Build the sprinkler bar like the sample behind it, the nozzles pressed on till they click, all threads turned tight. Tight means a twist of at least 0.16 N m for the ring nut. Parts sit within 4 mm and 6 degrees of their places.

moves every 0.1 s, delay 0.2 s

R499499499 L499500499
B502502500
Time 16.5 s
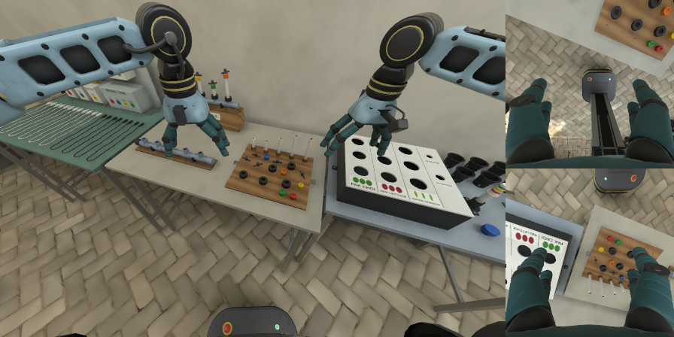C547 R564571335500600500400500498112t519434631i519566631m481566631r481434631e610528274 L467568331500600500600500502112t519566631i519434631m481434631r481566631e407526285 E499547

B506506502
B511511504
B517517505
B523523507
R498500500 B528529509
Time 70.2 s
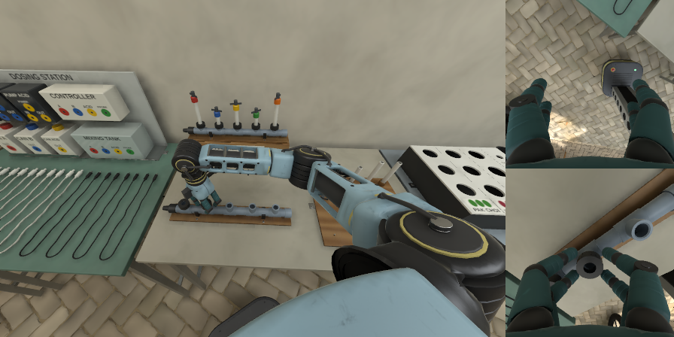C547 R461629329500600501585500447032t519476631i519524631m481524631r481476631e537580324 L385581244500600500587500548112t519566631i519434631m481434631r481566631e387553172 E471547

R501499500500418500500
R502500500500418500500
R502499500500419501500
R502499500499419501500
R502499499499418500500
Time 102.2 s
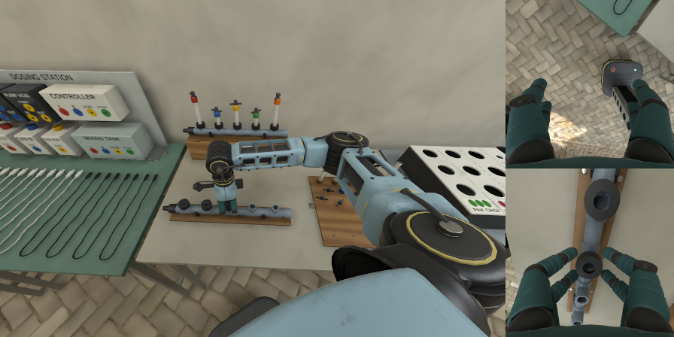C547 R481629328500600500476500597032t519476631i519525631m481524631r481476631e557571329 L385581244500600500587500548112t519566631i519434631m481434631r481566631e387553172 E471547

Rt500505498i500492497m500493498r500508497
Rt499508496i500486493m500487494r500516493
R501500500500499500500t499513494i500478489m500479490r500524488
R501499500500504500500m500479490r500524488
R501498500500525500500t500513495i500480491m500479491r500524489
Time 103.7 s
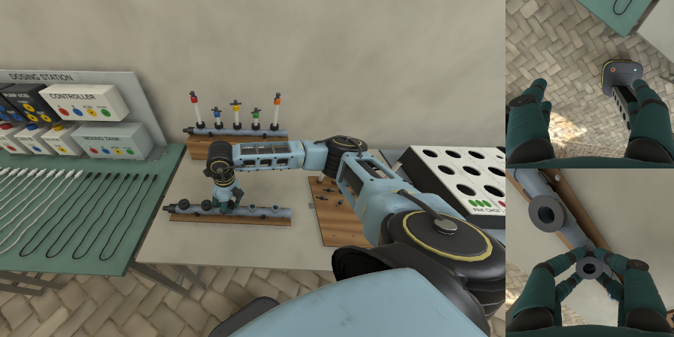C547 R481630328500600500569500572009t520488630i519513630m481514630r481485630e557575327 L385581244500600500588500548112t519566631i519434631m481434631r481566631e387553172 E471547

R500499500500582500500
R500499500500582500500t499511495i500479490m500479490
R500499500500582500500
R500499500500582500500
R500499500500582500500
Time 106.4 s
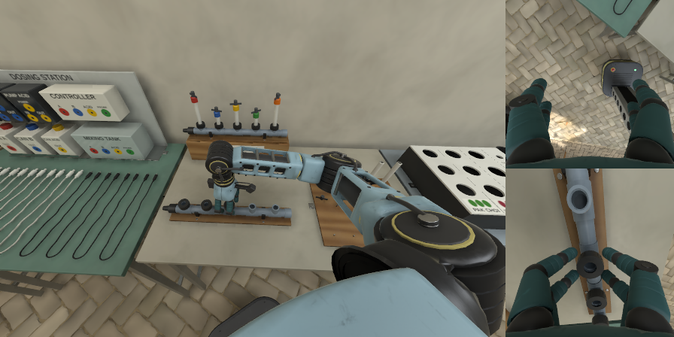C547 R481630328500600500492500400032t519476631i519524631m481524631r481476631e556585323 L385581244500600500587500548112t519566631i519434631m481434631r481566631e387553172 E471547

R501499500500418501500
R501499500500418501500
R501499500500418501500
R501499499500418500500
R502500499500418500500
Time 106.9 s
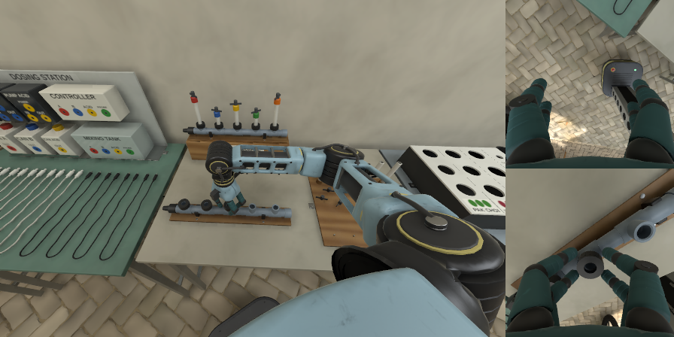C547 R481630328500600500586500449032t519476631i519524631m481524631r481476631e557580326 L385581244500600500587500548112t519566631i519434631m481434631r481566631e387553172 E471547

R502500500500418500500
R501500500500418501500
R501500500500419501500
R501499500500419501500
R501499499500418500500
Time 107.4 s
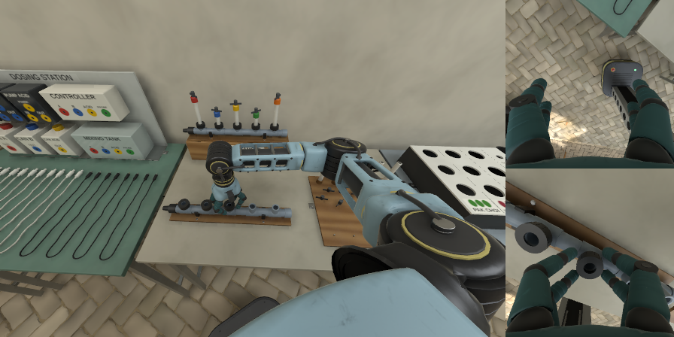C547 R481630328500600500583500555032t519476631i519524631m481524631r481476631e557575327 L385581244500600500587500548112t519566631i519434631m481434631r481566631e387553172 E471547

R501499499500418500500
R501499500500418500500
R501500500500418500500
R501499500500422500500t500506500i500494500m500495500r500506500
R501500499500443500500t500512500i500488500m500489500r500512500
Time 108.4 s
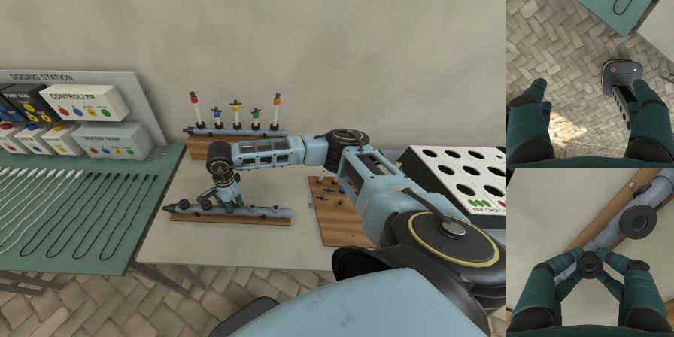C547 R481630328500600500432500574015t519485631i519516631m481517631r481483631e557570329 L385581244500600500587500548112t519566631i519434631m481434631r481566631e387553173 E471547

R501499500500525500500i500482491m500481491
R501498500500549500500t499511495m500482492
R501499500500568501500i500483492
R501499500500577501500t499510496
R501499500500580501500
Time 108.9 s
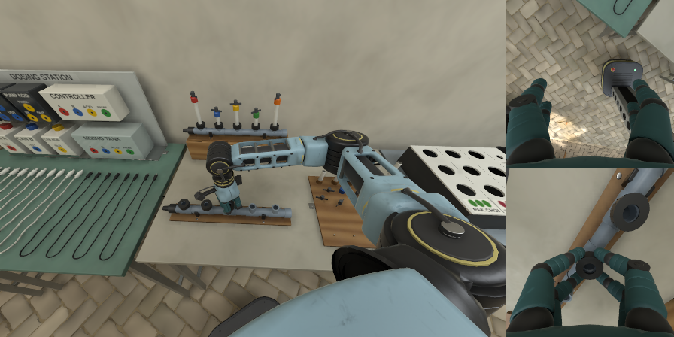C547 R481630328500600500449500586010t519487629i519513629m481515629r481485630e557571329 L385581244500600500588500548112t519566631i519434631m481434631r481566631e387553172 E471547

R501499500500581500500
R501499500500582500500
R501499499500582500500
R501498499500582500500
R501499499500582500500
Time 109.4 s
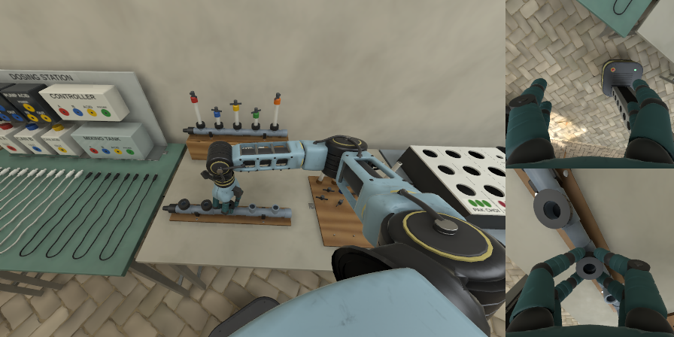C547 R481630328500600500560500580010t519487629i519513629m481515629r481485630e557574328 L385581244500600500587500548112t519566631i519434631m481434631r481566631e387553172 E471547

R501499499500582500500
R501498499500582500500
R501498499500582500500
R500499499500582499500
R500499499500582499500
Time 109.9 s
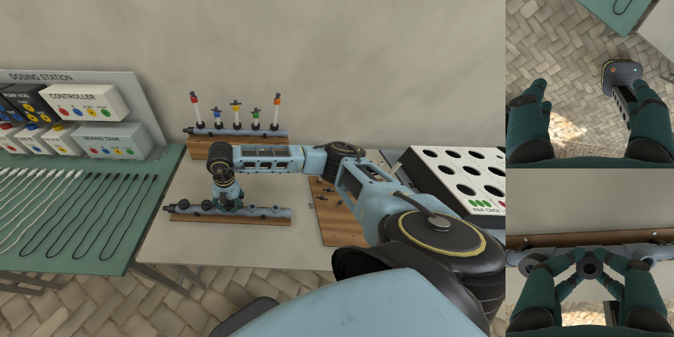C547 R481631328500600500598500480011t519487629i519513629m481515629r481486630e557578326 L385581244500600500588500548112t519566631i519434631m481434631r481566631e387553172 E471547

R500499500500582500500
R500499500500582500500
R500498500500582500500
R500499500500582500500
R500499500500578500500t499508497i500487494m500486494r500515493
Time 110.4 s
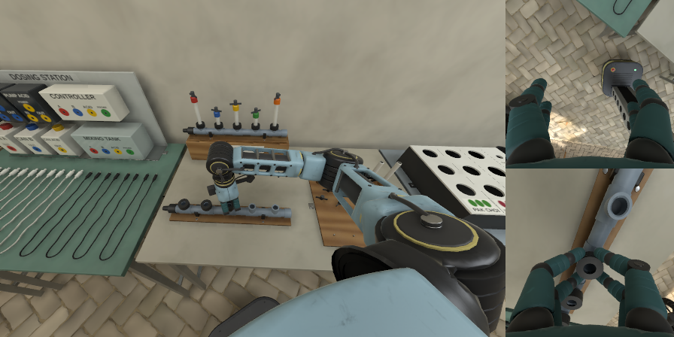C547 R481631328500600500525500403011t519487629i519513629m481515630r481486630e557583324 L385581244500600500587500548112t519566631i519434631m481434631r481566631e387553172 E471547

R500498500500557500500t500503499i500495498m500495498r500505498
R500498500500533500500t500499500i500501500m500501500r500499500
Rt500497500i500503500m500503500r500497500
Rt500495500i500504500m500504500r500495500
Rt499493500i500507500m500507500r500493500
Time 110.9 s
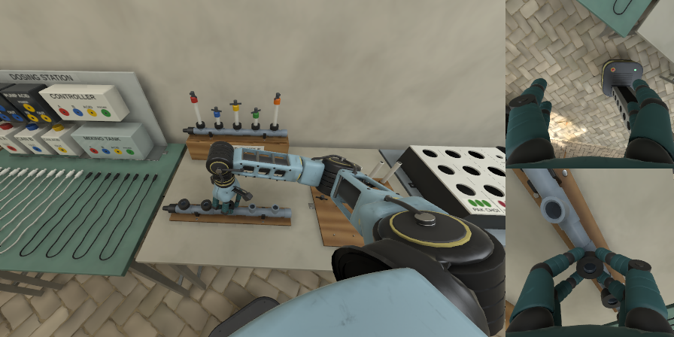C547 R481631328500600500446500416014t519485630i519515630m481517630r481484630e556587322 L385581244500600500587500548112t519566631i519434631m481434631r481566631e387553172 E471547

Rt499492501i500508501m500505501r500494501
Rt499495501
Rt500498501i500503501m500502501
hold
Rr500499500
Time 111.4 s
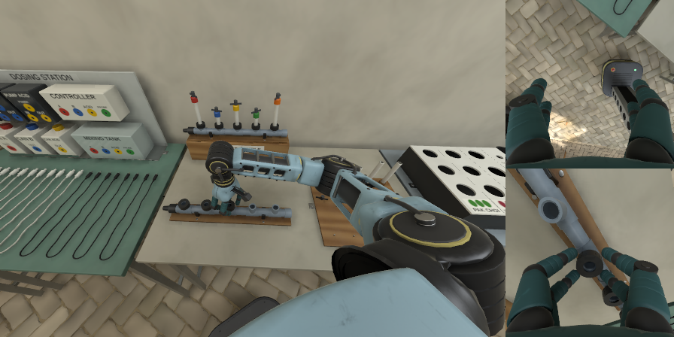C547 R481630328500600500444500417031t519476630i519524631m481523631r481477631e556587322 L385581244500600500588500548112t519566631i519434631m481434631r481566631e387553172 E471547

Ri500499500
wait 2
R501500499500475500500
R501500499500450500500
R501500500500431500500
R502499500500423500500
R501499500500420500500
R502499499500418500500
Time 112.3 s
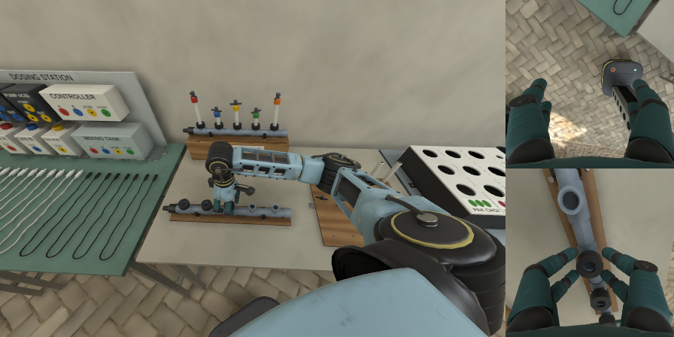C547 R481631328500600500482500402032t519476631i519524631m481524631r481476631e556585323 L385581244500600500587500548112t519566631i519434631m481434631r481566631e387553172 E471547

R501499500500418501500
R501500499500418501500
R501500499500418501500
R501499499500418501500
R502499500500418500500
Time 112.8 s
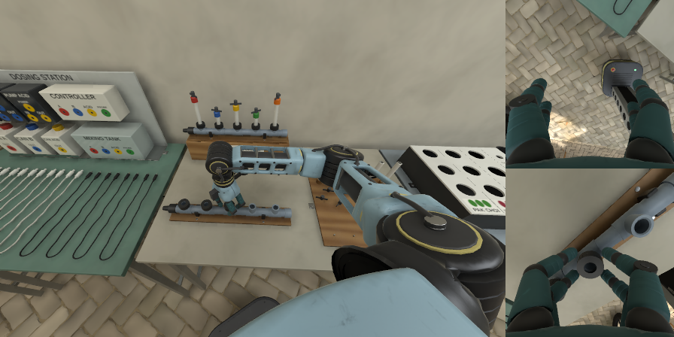C547 R481631328500600500580499440032t519476631i519524631m481524631r481476631e557580326 L385581244500600500588500548112t519566631i519434631m481434631r481566631e387553172 E471547

R501499500500419500500
R501500500500419500500
R501500500500418501500
R501500500500418501500
R502499500500418501500
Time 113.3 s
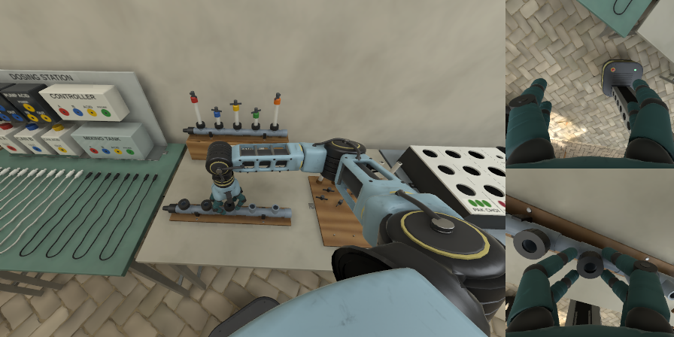C547 R481631328501600500589499545032t519476631i519524631m481524631r481476631e557576327 L385581244500600500587500548112t519566631i519434631m481434631r481566631e387553172 E471547

R502499499500418500500
R501499500500418500500
R501500499500418500500
R501499500500423500500t500506500i500494500m500494500r500506500
R501500499500443500500t500512500i500488500m500488500r500512500
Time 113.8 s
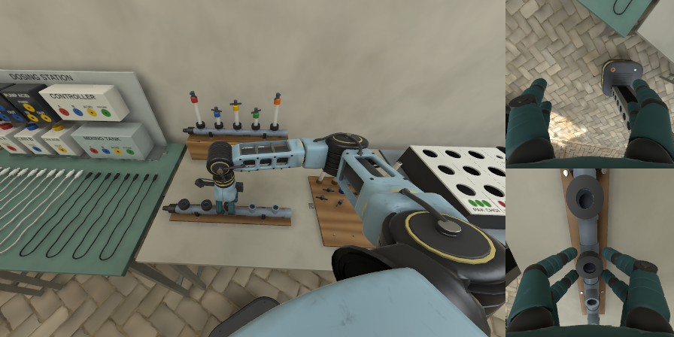C547 R481631328500600500498500600032t519476631i519524631m481524631r481476631e557572328 L385581244500600500587500548112t519566631i519434631m481434631r481566631e387553172 E471547

R501499500t500502500i500498500m500498500r500502500
Rt500506498i500489497m500489497r500511497
Rt500510495i500483492m500483492r500519492
Rt500515494i500477489m500477489r500524489
R501499499500503500500i500479490m500480490
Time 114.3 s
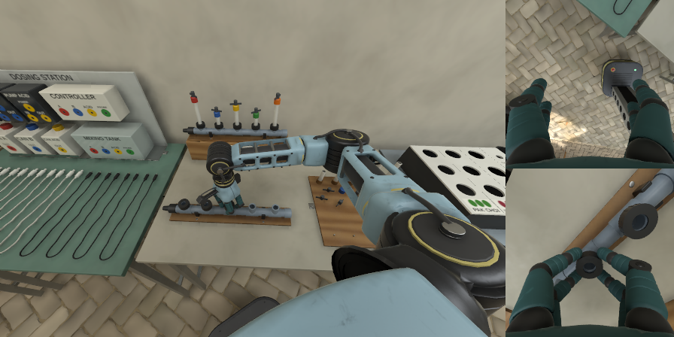C547 R481630328500600500433500574018t519483631i519517631m481517631r481482631e557570329 L385581244500600500587500548112t519566631i519434631m481434631r481566631e387553172 E471547

R501499499500524501500r500522489
R501499499500549501500m500481491
R501499499500568500500i500479491r500522490
R501499500500577500500
R501499499500580500500
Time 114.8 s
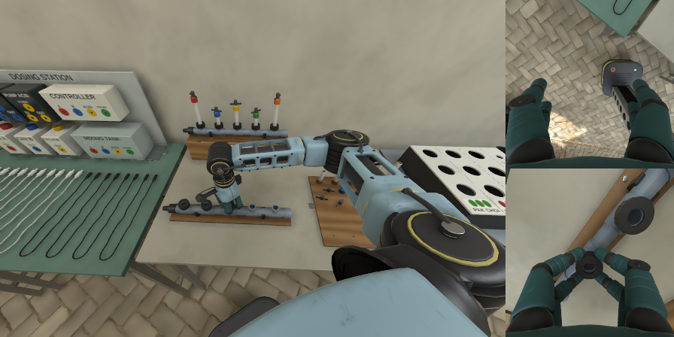C547 R481631328500600500449500586011t519486629i519514630m481513629r481485630e557571329 L385581244500600500588500548112t519566631i519434631m481434631r481566631e387553172 E471547

R501499499500581500500
R500499499500582500500
R500499499500582500500
R500499499500582500500
R500499500500582500500
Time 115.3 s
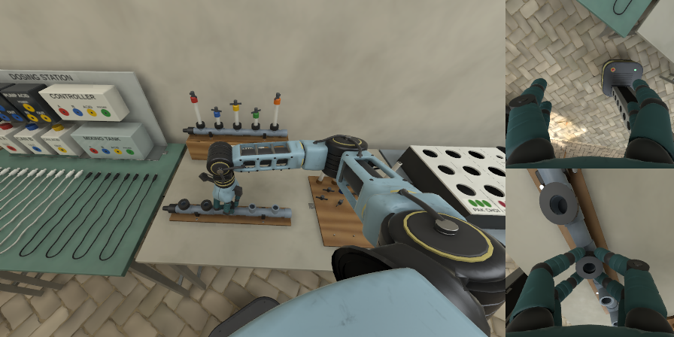C547 R481631328500600500551500586011t519487629i519514630m481513629r481485630e557574328 L385581244500600500587500548112t519566631i519434631m481434631r481566631e387553172 E471547

R500499500500582500500
R500499500500582500500
R500499500500582500500
R500499500500582500500
R500499500500582500500
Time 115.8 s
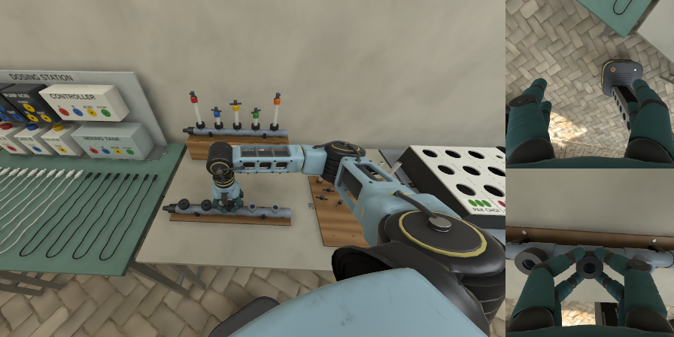C547 R481631328500600500600500492011t519487629i519514630m481513630r481486630e557578326 L385581244500600500587500548112t519566631i519434631m481434631r481566631e387553172 E471547

R500499500500582500500
R500499500500582500500
R501499500500582500500
R501499500500582500500
R501499500500578500500t499508497i500483493m500485494r500516493
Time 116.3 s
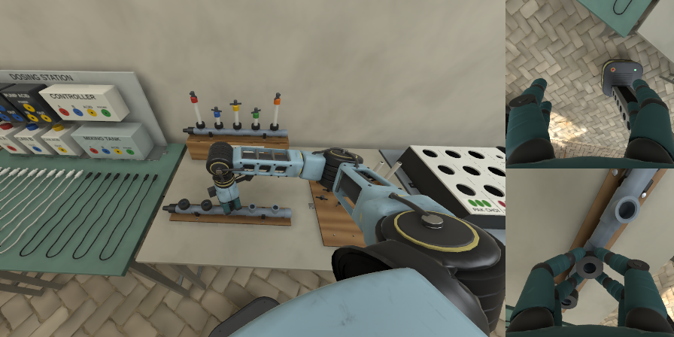C547 R481631328500600500536500407011t519487629i519514630m481513630r481486630e557583324 L385581244500600500587500548112t519566631i519434631m481434631r481566631e387553172 E471547

R501499500500557500500t500503499i500494498m500495498r500506498
R501499500500533500500t500499500i500501500m500501500r500499500
Rt500497500i500503500m500503500r500497500
Rt500496500i500504500m500504500r500496500
Rt499492501i500508500m500507500r500493500
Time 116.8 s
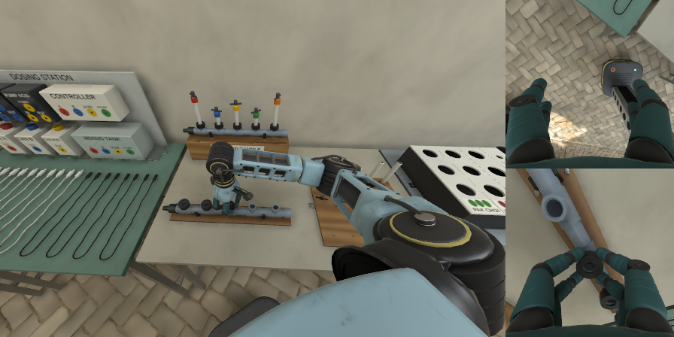C547 R481631328500600500448500414014t520486630i519516631m481515630r481484631e556587322 L385581244500600500588500548112t519566631i519434631m481434631r481566631e387553172 E471547

Rt499491501i500508500m500508500r500493500
Rt499495501i500505500m500505501r500496500
Ri500501500
hold
hold
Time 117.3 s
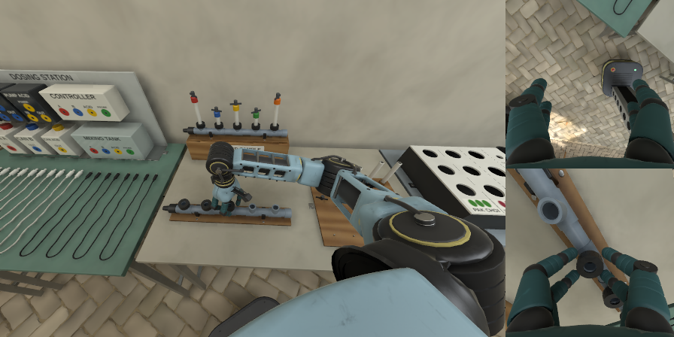C547 R481631328500600500445500417033t518476631i519525631m481524631r481476631e556587322 L385581244500600500587500548112t519566631i519434631m481434631r481566631e387553172 E471547

R501492500
R503483500
R512467500500496500500e509476511
R526456501500491500500e523462514
R547458504500483500500e544459509
R566469507500477500500t500501500i500499500m500498500r500501500e563464497
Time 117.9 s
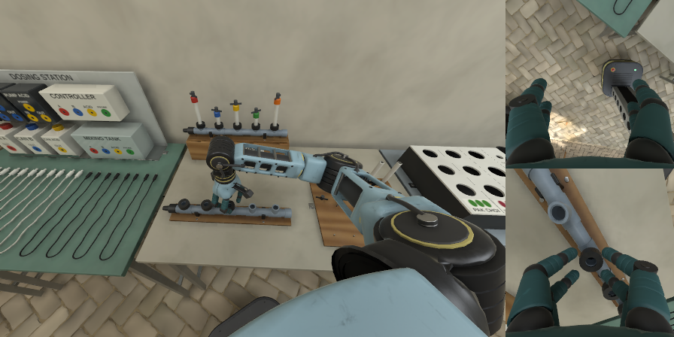C547 R482625328500600500446500416032t518476631i519524631m481524631r481476631e557585323 L385581244500600500587500548112t519566631i519434631m481434631r481566631e387553172 E471547

R579485510500471499500m500499500r500500501
R585495511499467499500
R587503511499464499500
R587506511499462499500
R588507509500460499500
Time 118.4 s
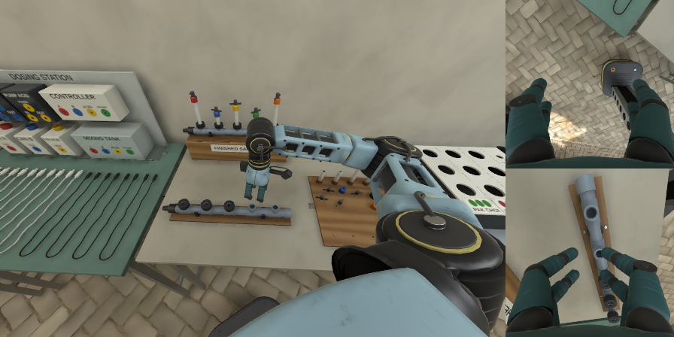C547 R508616332499600500478500402030t518477631i519523631m481523631r481476631e580571322 L385581244500600500587500548112t519566631i519434631m481434631r481566631e387553172 E471547

R588507507500459499500r500500499
R588507503501458499500
R587507499501457499500
R587507494501457500500e526449436
R587507490500457499500
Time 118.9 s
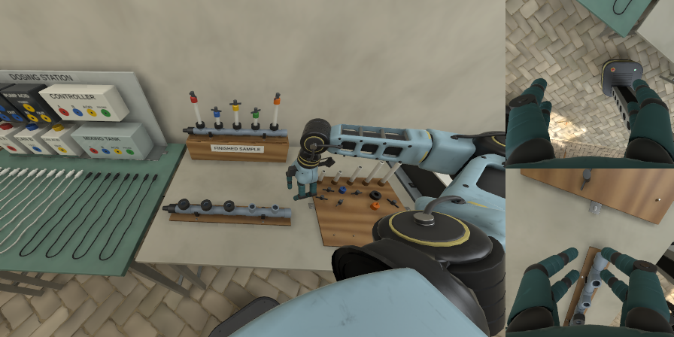C547 R543619335500600500532500405030t518477631i519523631m481523631r481476631e607553301 L385581244500600500587500548112t519566631i519434631m481434631r481566631e386553173 E471547

R586507486500457500500
R586507482500458499500
R585507480501460499500
R585507477501461499500e499479450
R584508476501463499500e498487456
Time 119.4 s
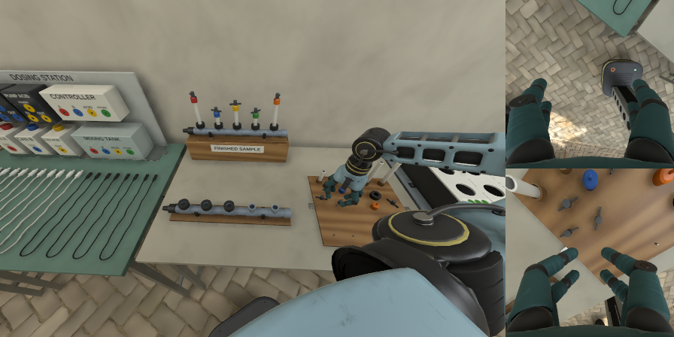C547 R576623331500600500579500439030t518477631i519523631m481523631r481476631e615535276 L385581244500600500587500548112t519566631i519434631m481434631r481566631e386553173 E471547

R583508476500465500500e498494462
R578509478500469499500e499499471
R570510481500474499500
R554512486500480499500
R538513491500487499500
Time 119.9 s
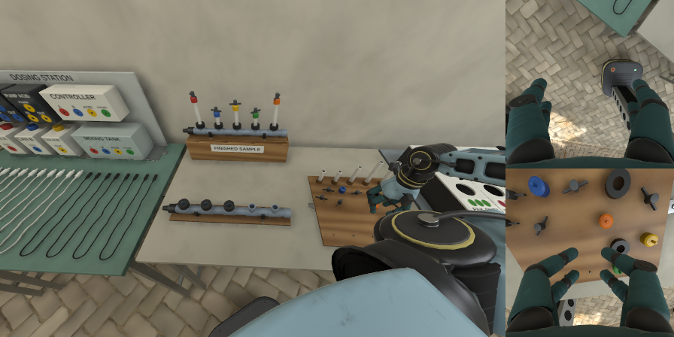C547 R609626323499600500598501481030t518477631i519523631m481523631r481476631e614529259 L385581244500600500587500548112t519566631i519434631m481434631r481566631e386553173 E471547

R521510496500492499500
R510506498
hold
R501500499
hold
